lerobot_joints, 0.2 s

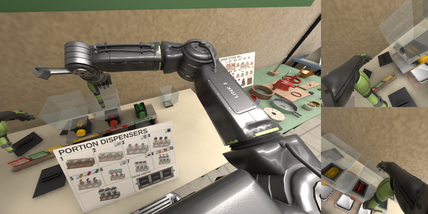R joints 107 6 -91 85 69 -83 80, 530 75 318, 3 2 -100, 100 1 3, 96, tips 15 -14 121, 21 115 118, 4 113 122, -13 114 117, -29 108 100. L joints 76 76 -64 106 72 -70 31, 499 383 251, 0 0 -100, -100 1 0, 96, tips 15 27 115, 21 -120 116, 4 -121 116, -13 -121 113, -28 -116 93. Torso joints 403. Base. Head -21 45. Camera 98 -27 615, 66 -26 -70, -37 -93 0
{"right_j1.pos": 107.2, "right_j2.pos": 5.8, "right_j3.pos": -91.3, "right_j4.pos": 84.5, "right_j5.pos": 69.3, "right_j6.pos": -83.4, "right_j7.pos": 80.4, "right_grip.pos": 100, "right_thumb_x.pos": 15.0, "right_thumb_y.pos": -13.5, "right_thumb_z.pos": 121.2, "right_index_x.pos": 20.8, "right_index_y.pos": 115.0, "right_index_z.pos": 117.6, "right_middle_x.pos": 4.0, "right_middle_y.pos": 113.0, "right_middle_z.pos": 121.8, "right_ring_x.pos": -12.8, "right_ring_y.pos": 113.8, "right_ring_z.pos": 117.4, "right_little_x.pos": -28.5, "right_little_y.pos": 108.0, "right_little_z.pos": 99.8, "left_j1.pos": 75.5, "left_j2.pos": 75.6, "left_j3.pos": -64.1, "left_j4.pos": 106.3, "left_j5.pos": 71.6, "left_j6.pos": -70.2, "left_j7.pos": 30.6, "left_grip.pos": 100, "left_thumb_x.pos": 15.0, "left_thumb_y.pos": 26.6, "left_thumb_z.pos": 114.7, "left_index_x.pos": 20.8, "left_index_y.pos": -120.1, "left_index_z.pos": 115.7, "left_middle_x.pos": 3.5, "left_middle_y.pos": -120.9, "left_middle_z.pos": 116.2, "left_ring_x.pos": -12.8, "left_ring_y.pos": -120.6, "left_ring_z.pos": 113.1, "left_little_x.pos": -27.8, "left_little_y.pos": -115.9, "left_little_z.pos": 93.4, "t1.pos": 402.7, "forward.pos": 0.0, "left.pos": 0.0, "turn_left.pos": 0.0, "pan.pos": -21.5, "tilt.pos": 44.8}

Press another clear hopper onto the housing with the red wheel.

{"right_j1.pos": 106.6, "right_j2.pos": 5.7, "right_j3.pos": -92.2, "right_j4.pos": 84.5, "right_j5.pos": 69.1, "right_j6.pos": -82.5, "right_j7.pos": 80.7, "right_grip.pos": 100, "right_thumb_x.pos": 13.8, "right_thumb_y.pos": 3.9, "right_thumb_z.pos": 125.0, "right_index_x.pos": 21.4, "right_index_y.pos": 111.3, "right_index_z.pos": 119.5, "right_middle_x.pos": 5.2, "right_middle_y.pos": 102.2, "right_middle_z.pos": 123.8, "right_ring_x.pos": -12.6, "right_ring_y.pos": 109.9, "right_ring_z.pos": 118.8, "right_little_x.pos": -28.5, "right_little_y.pos": 108.1, "right_little_z.pos": 99.7, "left_j1.pos": 75.6, "left_j2.pos": 75.3, "left_j3.pos": -64.1, "left_j4.pos": 106.0, "left_j5.pos": 71.6, "left_j6.pos": -70.3, "left_j7.pos": 30.5, "left_grip.pos": 100, "left_thumb_x.pos": 15.1, "left_thumb_y.pos": 26.7, "left_thumb_z.pos": 114.7, "left_index_x.pos": 20.9, "left_index_y.pos": -120.1, "left_index_z.pos": 115.8, "left_middle_x.pos": 3.6, "left_middle_y.pos": -121.1, "left_middle_z.pos": 116.2, "left_ring_x.pos": -12.7, "left_ring_y.pos": -121.2, "left_ring_z.pos": 112.6, "left_little_x.pos": -28.1, "left_little_y.pos": -117.6, "left_little_z.pos": 91.6, "t1.pos": 402.0, "forward.pos": 0.0, "left.pos": 0.1, "turn_left.pos": 0.0, "pan.pos": -21.5, "tilt.pos": 44.8}
